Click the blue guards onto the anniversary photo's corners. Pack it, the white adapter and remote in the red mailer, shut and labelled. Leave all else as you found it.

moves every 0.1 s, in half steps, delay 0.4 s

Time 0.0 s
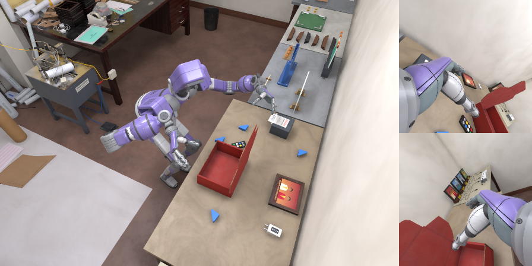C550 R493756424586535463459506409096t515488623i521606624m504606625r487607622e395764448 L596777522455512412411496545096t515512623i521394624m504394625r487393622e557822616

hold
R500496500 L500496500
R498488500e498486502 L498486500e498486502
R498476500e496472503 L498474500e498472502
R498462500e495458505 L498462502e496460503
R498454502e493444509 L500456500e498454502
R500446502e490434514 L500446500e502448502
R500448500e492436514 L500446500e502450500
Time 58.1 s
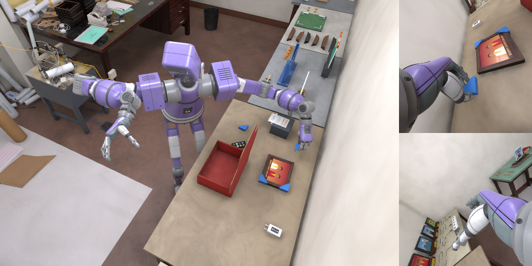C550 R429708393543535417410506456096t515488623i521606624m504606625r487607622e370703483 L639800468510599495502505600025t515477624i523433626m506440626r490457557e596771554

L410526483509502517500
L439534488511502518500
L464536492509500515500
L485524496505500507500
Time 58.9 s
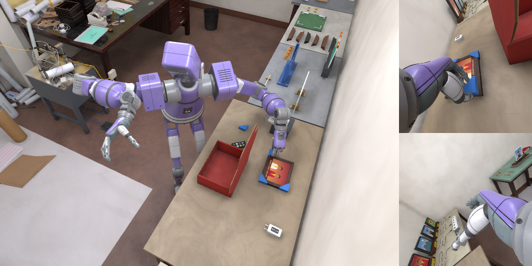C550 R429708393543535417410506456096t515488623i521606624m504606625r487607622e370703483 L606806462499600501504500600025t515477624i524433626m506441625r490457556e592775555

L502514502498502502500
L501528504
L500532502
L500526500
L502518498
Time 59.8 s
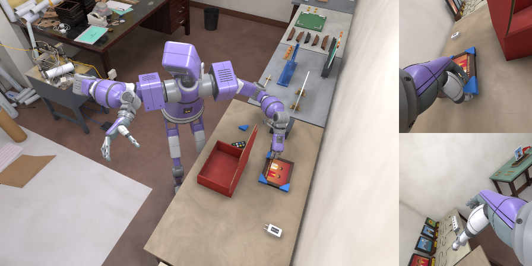C550 R429708393543535417410506456096t515488623i521606624m504606625r487607622e370703483 L606813462497600500505500600025t515477624i524433626m506441625r490457556e590777556

Lt500501500i500498500m500497500
Lt500501500i500497500m500496501
Lt500504500i500494500m500493501r500501501
Lt500503500i500494500m500489500r500502505
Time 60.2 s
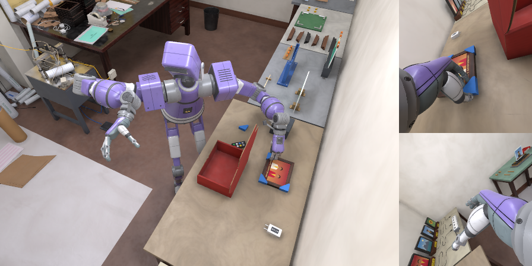C550 R429708393543535417410506456096t515488623i521606624m504606625r487607622e370703483 L606813462498600500505500600027t515479625i524432626m506441625r490457556e590777555

Lt500500499i500495500r500503507
Lt500497500i500497500r500502506
L500498502r500501504
L498488513r500500503
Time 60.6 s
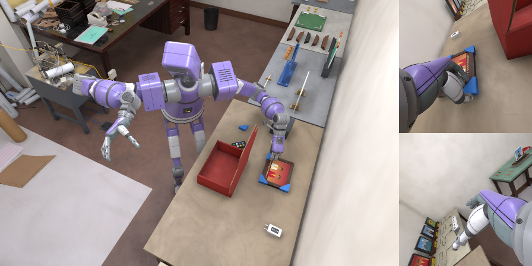C550 R429708393543535417410506456096t515488623i521606624m504606625r487607622e370703483 L606814462497600500505500600035t515481625i524429625m506434626r490457557e590777555

L495478527500500498500i500501500
L492488538i500502500
L493510540499500496500
L494526525
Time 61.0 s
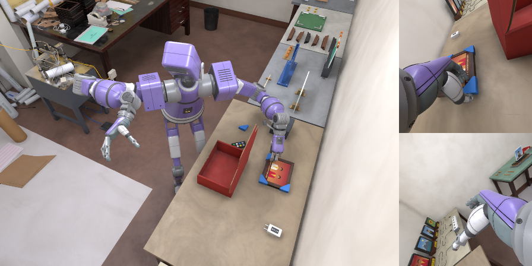C550 R429708393543535417410506456096t515488623i521606624m504606625r487607622e370703483 L606813462497600500505500600038t515479624i524425625m506427625r490460564e590777556

L497530509i500501500
L500538502m500501500
L500544502
L501544506
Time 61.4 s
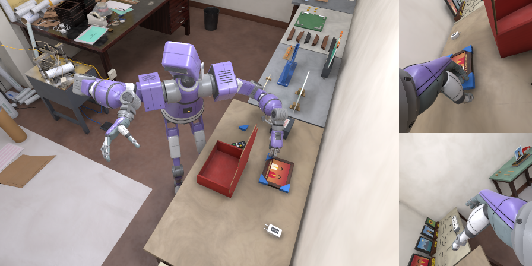C550 R429708393543535417410506456096t515488623i521606624m504606625r487607622e370703483 L605812469500600499505501600037t515479625i524426625m506427625r490460566e585779562

Li500499502m501498502
Li500498503m501497503
Li500497503m501496503
L501540508m501495503
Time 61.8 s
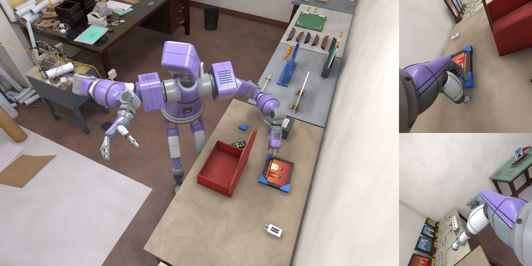C550 R428708393543535417410507456096t515488623i521606624m504606625r487607622e370703483 L604813468500600495505505600034t515479625i523429624m506430623r490460566e584780562

L502526510i500496502m501494503
L502510510i500496502
L499488508i500496502
L499468504i500498501m500497502
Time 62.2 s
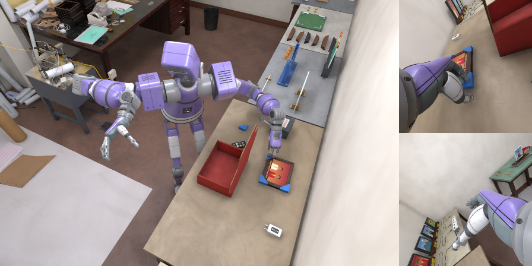C550 R428708393543535417410507456096t515488623i521606624m504606625r487607622e370703483 L605813468500600494505506600034t515479625i524430625m506430624r490460566e584780563

L498456500i500501499m500499500
L498462500i500502499m499502499
L500478502i500502499m500503498
Li500501499
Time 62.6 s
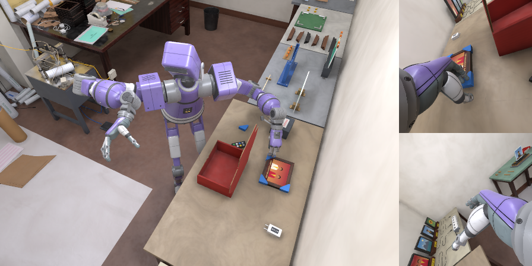C550 R429708393543535417410506456096t515488623i521606624m504606625r487607622e370703483 L605811470499600499505502600039t515479625i524425627m507425627r490460566e586778563

hold
hold
B499499500
B495495501
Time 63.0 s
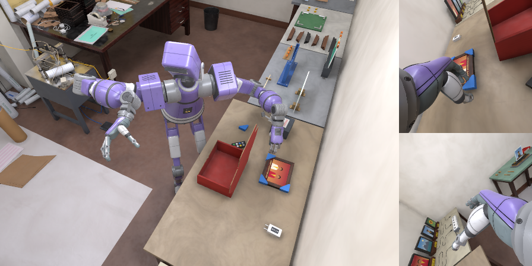C550 R429708393543535417410506456096t515488623i521606624m504606625r487607622e370703483 L604805470500600500505500600037t515479625i524427626m506426626r490460566e587776562

L500500500 B487487502
B480479504
B478477504
B480480503
B488488502
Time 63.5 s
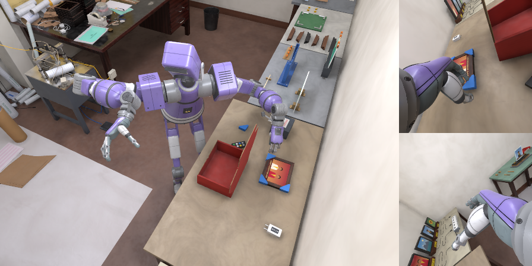C550 R429708393543535417411506456096t515488623i521606624m504606625r487607622e367703485 L604805471499600500505500600037t515479625i524427625m507427625r490460566e585776564

hold
hold
hold
hold
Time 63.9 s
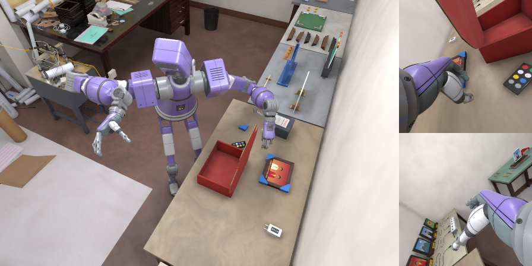C550 R417708400544535417411507455096t515488623i521606624m504606625r487607622e358703489 L592804479500600500504500600037t515479625i524427625m507427625r490460566e574776570

hold
hold
hold
hold
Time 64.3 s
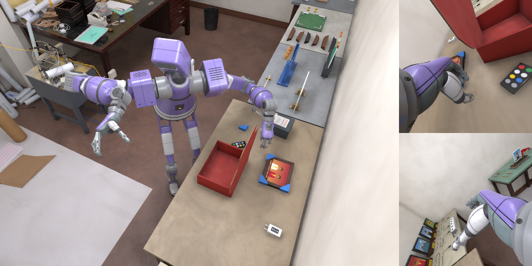C550 R419708399544535418411506455096t515488623i521606624m504606625r487607622e358703489 L593805478500600500504500600037t515479625i524427625m507427625r490460566e575776570

hold
L500498502t500501500i500499500
L500486514496494503500t500504500i500496500m500497500
L499474531493488507500
